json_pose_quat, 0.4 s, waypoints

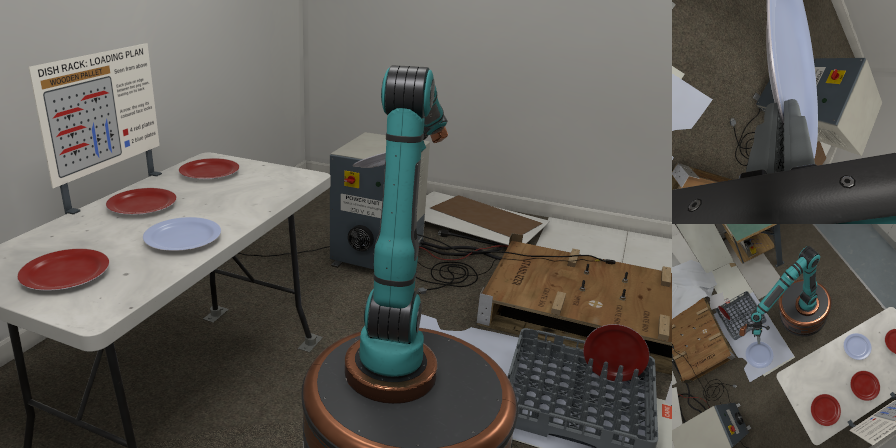R 411 -599 878, 68 -26 -69, 63 -26 73, 3. Base. Camera -659 1268 1574, 53 -74 -42, -81 -59 0
{"arm": {"position": [0.411, -0.599, 0.878], "rotation": [0.326, 0.761, 0.513, 0.226], "gripper": 0.003}, "base": [0.000, 0.000, 0.000]}

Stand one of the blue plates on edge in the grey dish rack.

{"arm": {"position": [0.262, -0.663, 0.810], "rotation": [0.251, 0.873, 0.396, 0.131], "gripper": 0.000}}
